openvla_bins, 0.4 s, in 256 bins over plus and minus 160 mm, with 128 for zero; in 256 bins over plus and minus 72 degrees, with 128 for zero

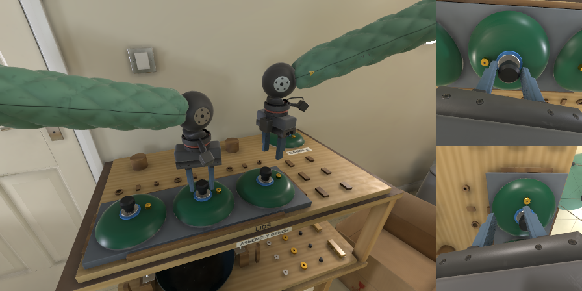R 165 17 614, 4 88 47, 50 39 -78, 48. L -45 107 543, 5 88 47, -99 9 -7, 42. Base. Camera 455, -4 -88 -47

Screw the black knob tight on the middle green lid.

128 128 128 128 128 128 112 128 128 128 124 52 87 96 128 128 128
